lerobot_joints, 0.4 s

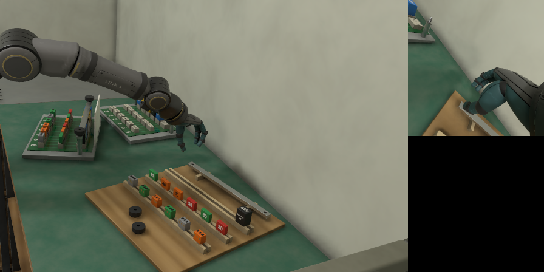R joints 23 57 22 59 7 25 -35, 707 -67 84, 15 3 -99, 97 21 15, 36, tips 13 15 104, 20 64 105, 5 64 105. Torso joints 502. Base. Camera 186 -1049 590, 46 80 -39, 89 -45 11
{"j1.pos": 23.4, "j2.pos": 56.6, "j3.pos": 22.1, "j4.pos": 59.1, "j5.pos": 6.8, "j6.pos": 25.2, "j7.pos": -35.2, "grip.pos": 45, "thumb_x.pos": 12.7, "thumb_y.pos": 15.3, "thumb_z.pos": 103.9, "index_x.pos": 20.0, "index_y.pos": 63.7, "index_z.pos": 105.3, "middle_x.pos": 5.3, "middle_y.pos": 63.7, "middle_z.pos": 105.4, "t1.pos": 502.5, "forward.pos": 0.0, "left.pos": 0.0, "turn_left.pos": 0.0}

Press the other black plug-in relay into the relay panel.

{"j1.pos": 23.4, "j2.pos": 56.7, "j3.pos": 22.1, "j4.pos": 59.0, "j5.pos": 6.8, "j6.pos": 25.2, "j7.pos": -35.2, "grip.pos": 44, "thumb_x.pos": 12.9, "thumb_y.pos": 15.1, "thumb_z.pos": 103.9, "index_x.pos": 19.4, "index_y.pos": 63.7, "index_z.pos": 105.2, "middle_x.pos": 5.3, "middle_y.pos": 63.9, "middle_z.pos": 105.4, "t1.pos": 502.5, "forward.pos": -4.4, "left.pos": -121.0, "turn_left.pos": -0.2}
